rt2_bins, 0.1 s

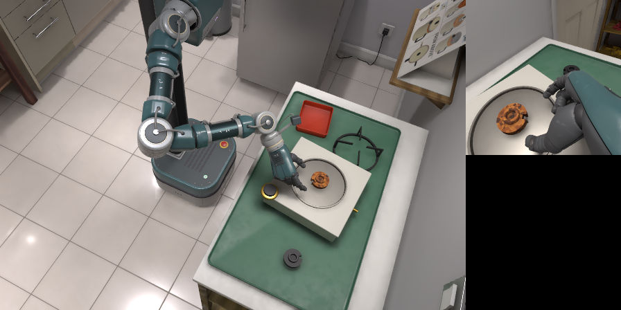R 595 -304 137, 62 27 -74, 39 -92 -1, 45, tips 15 6 124, 14 87 125, 6 43 74, -10 40 66, -21 39 59. Base. Camera 609 -937 1216, -20 48 -85, 90 43 3

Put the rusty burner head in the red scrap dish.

0 133 132 128 128 130 125 136 128 128 128 128 128 128 128 128 128 128 128 128 128 128 128 128 128 128
